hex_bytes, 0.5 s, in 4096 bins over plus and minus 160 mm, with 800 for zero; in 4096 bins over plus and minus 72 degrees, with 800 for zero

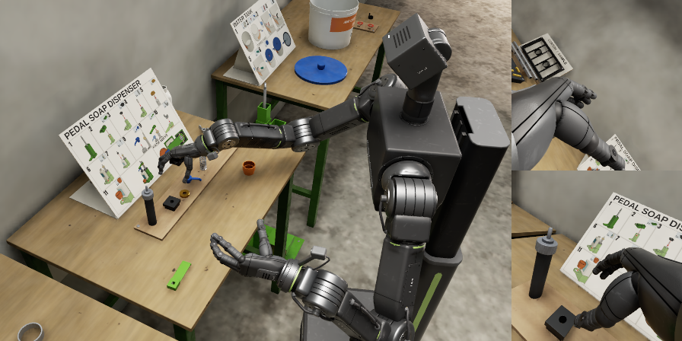R -218 962 1046, -35 89 -29, -93 -30 21, 61, tips 13 3 105, 20 76 106, 5 78 105, -9 34 55, -18 33 50. L -15 713 616, -46 -16 88, 88 6 47, 81, tips 13 10 103, 18 -89 104, 3 -89 105, -11 -90 102, -24 -88 86. Base. Camera 1934, 2 67 74, 100 -3 0

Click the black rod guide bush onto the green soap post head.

78E7A99318FA7EC9665B98058718028007CC8017FF7D580080080080080A7FF800800800800800800800000800800800800800800800800800800800800800800800800800800
